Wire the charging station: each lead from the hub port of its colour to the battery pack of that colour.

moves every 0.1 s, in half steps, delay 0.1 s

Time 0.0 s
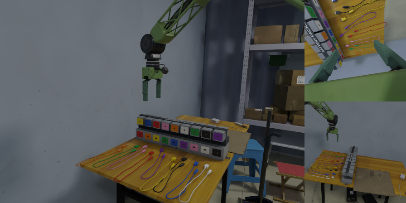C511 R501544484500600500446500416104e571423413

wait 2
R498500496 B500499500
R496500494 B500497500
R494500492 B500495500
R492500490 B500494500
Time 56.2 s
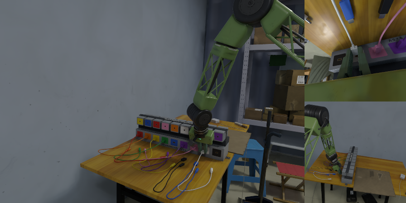C511 R568615489522591535416500554016e590452435

R502500504
R504500508
R506500510
R508500510
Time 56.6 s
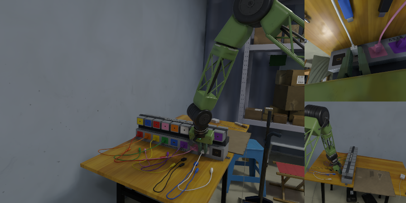C511 R568615490522591535416500554016e591452436

R509500512
R511500517
R511500519
R509500518
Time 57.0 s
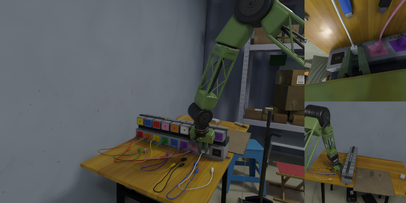C511 R569615492522591534416500554016e592452437

hold
hold
R504500506
R500500500504500498510
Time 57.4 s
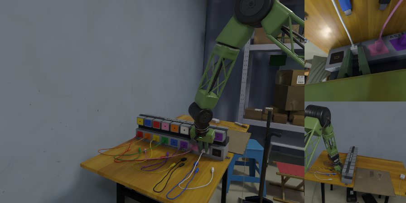C511 R570615492522592534416500554016e592452437

hold
hold
hold
R498496498
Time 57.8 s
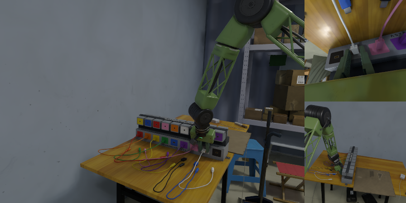C511 R570615493522591535416500554026e592452437

R492484492498500500500
R485472483496500502500
R473474475
R461484468500498500500
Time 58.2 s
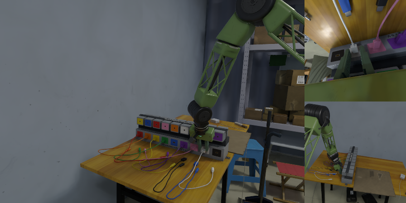C511 R568611490522592534416500554026e592449433

R450496460
R446504453500496500500
R448518458
R458524466500498500500
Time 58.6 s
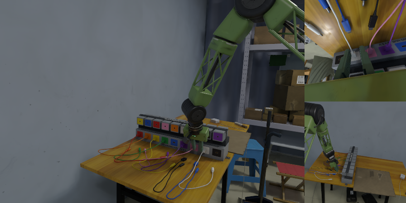C511 R556610481521591534415500552026e585451426

R473528477500498500500
R487524487
R494514496
hold
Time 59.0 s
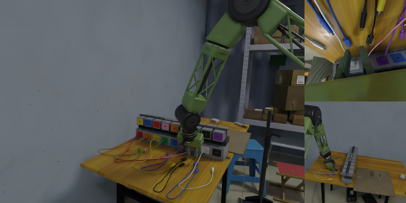C511 R551616477521591535414500551026e580454425

hold
hold
R500510500
R500520500500498500500
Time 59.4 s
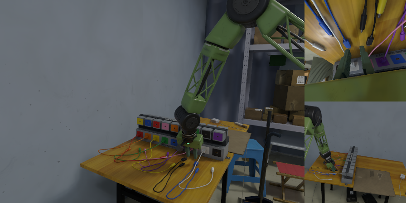C511 R551617477521591535414500551026e580455426

R500522500
R502516498
R508508494
R517502489
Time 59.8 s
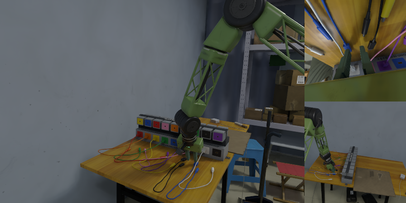C511 R552621476521591535414500551026e578457427

R521498487
R519502489
R512512495
R504518498
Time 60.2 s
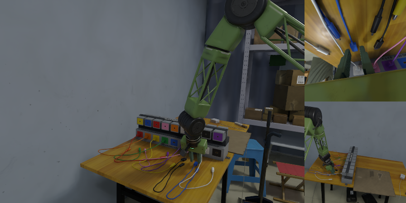C511 R556621474520591535414500551026e579456427

R500516500
R500508500500500500483
hold
R500502502
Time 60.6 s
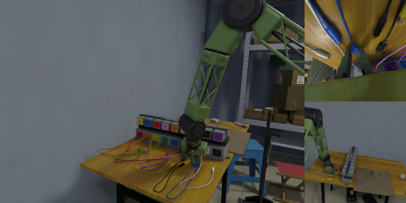C511 R556624474520591535414500550017e577458427

hold
hold
hold
R500480500
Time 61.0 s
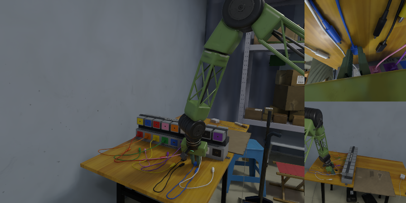C511 R556624474520591535414500550016e577458427

R500460500
R498452502
R494460510500502498500
R479468531
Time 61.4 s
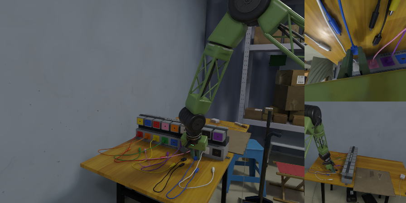C511 R555615475521591535414500551016e582452425

R460474552502502500500
R449482566
R443486571502502500500
R442490575
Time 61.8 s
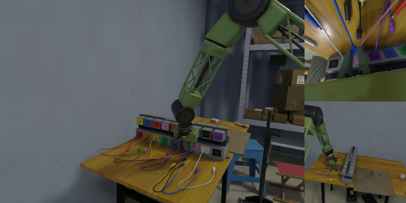C511 R545610488522591535415500552016e581455429

R442494575500502500500
R447502572
R451516566502502500500
R461524556
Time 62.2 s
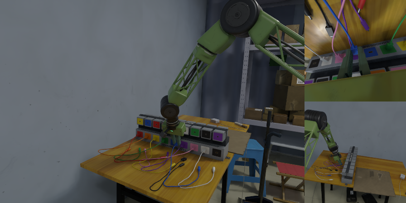C511 R533611504523591534416501554016e577465436

R474526547
R488518537
R499512530
R503502516
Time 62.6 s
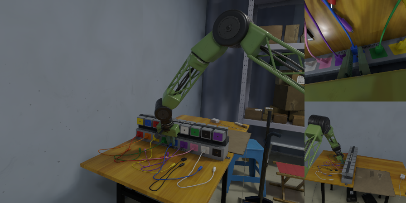C511 R530615513523591535416500554016e575471442

hold
hold
hold
hold
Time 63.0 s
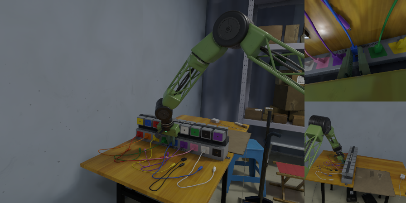C511 R530615514523591535416500554016e575472442

R502500504
R504502508502502500500
R506502510
R508500510
R509500514
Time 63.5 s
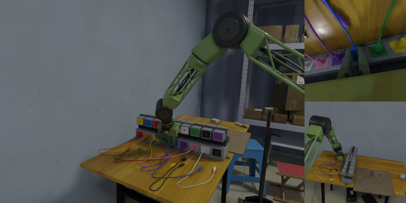C511 R531615515523591536416500555016e576472443

R511500517
R511500517
R509500514
R507500512502500498500
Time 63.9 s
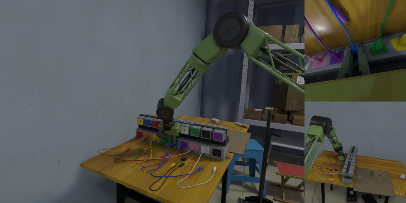C511 R532615517522591535416500554016e577472444

R507500512
hold
hold
R504500506
R500500500504500498510
